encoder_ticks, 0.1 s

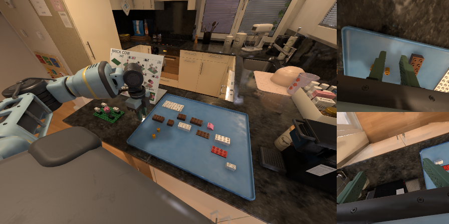R joints 4 118 45 135 128 -89 59, 289 -285 1168, 0 0 -100, 0 100 0, 110. L joints 97 67 -75 115 87 -96 -38, 427 345 997, 0 0 -100, 100 9 0, 27. Torso joints 463. Base. Head 30 43. Camera 150 41 1385, 64 36 -68, 49 -87 0
2097,3389,2558,3580,3503,1037,2718,110,3153,2815,1199,3358,3043,959,1617,27,463,0,0,2048,2385,2537

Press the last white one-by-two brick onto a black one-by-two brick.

2098,3388,2559,3580,3503,1036,2718,110,3158,2723,1195,3382,3039,945,1733,27,462,0,0,2048,2385,2537
